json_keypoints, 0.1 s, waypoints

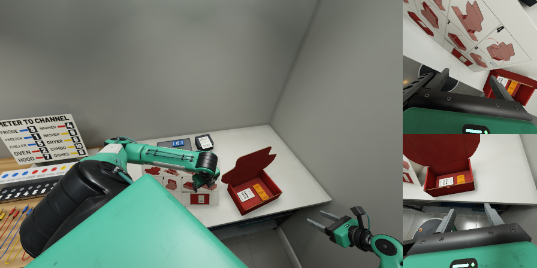R 594 -184 183, 31 63 -71, 89 -45 0, 70. L 394 263 224, 13 11 -99, 94 -33 9, 99. Base. Head 40 42. Camera 119 55 861, 56 48 -68, 65 -76 0
{"right": {"points": [556.7, -259.8, 268.3, 554.0, -163.8, 183.4, 634.7, -204.0, 183.1]}, "left": {"points": [378.6, 249.7, 342.5, 449.8, 243.1, 229.3, 337.9, 282.2, 219.1]}, "base": [0.0, 0.0, 0.000], "head": [0.703, 0.741]}

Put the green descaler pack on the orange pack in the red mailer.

{"right": {"points": [556.6, -259.8, 268.4, 553.9, -163.8, 183.5, 634.6, -204.1, 183.3]}, "left": {"points": [385.1, 288.9, 375.5, 457.5, 285.7, 262.9, 344.4, 321.0, 252.0]}, "base": [0.0, 0.0, -0.001], "head": [0.697, 0.742]}
